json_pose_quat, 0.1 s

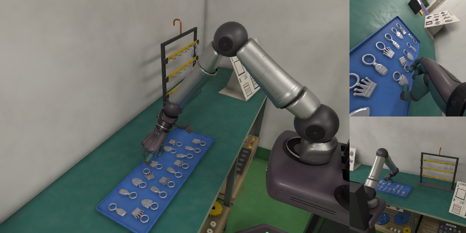R 579 99 808, 17 -2 -99, 13 99 0, 23, tips 17 20 106, 17 74 108, 6 43 74, -10 40 66, -22 39 59. Base. Camera 148 719 1496, 40 -74 -54, -89 -46 -1
{"arm": {"position": [0.579, 0.099, 0.808], "rotation": [0.085, 0.066, 0.994, -0.005], "gripper": 0.023, "thumb": [0.017, 0.020, 0.106], "index": [0.017, 0.074, 0.108], "middle": [0.006, 0.043, 0.074], "ring": [-0.010, 0.040, 0.066], "little": [-0.022, 0.039, 0.059]}, "base": [0.000, 0.000, 0.000]}

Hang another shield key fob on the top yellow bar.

{"arm": {"position": [0.579, 0.099, 0.801], "rotation": [0.084, 0.062, 0.995, -0.005], "index": [0.017, 0.073, 0.107], "little": [-0.021, 0.039, 0.059]}}
